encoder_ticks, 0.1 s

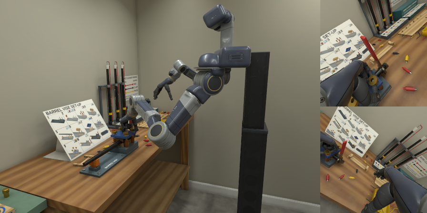R joints 55 81 -69 123 60 -95 59, 442 -184 275, 0 0 -100, 100 0 0, 96, tips 15 -12 123, 21 106 124, 4 106 125, -13 107 122, -28 104 102. L joints 37 48 -69 92 43 -69 24, 541 75 113, -7 -19 -98, -94 33 0, 13, tips 17 -27 106, 18 -66 108, 6 -43 71, -10 -41 63, -21 -39 56. Torso joints 651. Base. Camera -58 1121 501, 37 -91 -20, -93 -37 -2
2668,2973,1268,3443,2732,962,2716,96,15,-12,123,21,106,124,4,106,125,-13,107,122,-28,104,102,2474,2589,1268,3094,2536,1268,2318,13,17,-27,106,18,-66,108,6,-43,71,-10,-41,63,-21,-39,56,651,0,0,2048

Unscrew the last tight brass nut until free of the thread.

2668,2974,1268,3443,2732,962,2716,96,15,-12,123,21,106,124,4,106,125,-13,107,122,-28,104,102,2456,2558,1269,3132,2407,1230,2476,0,20,-52,94,22,-41,93,6,-43,69,-10,-41,61,-20,-40,55,651,0,0,2048
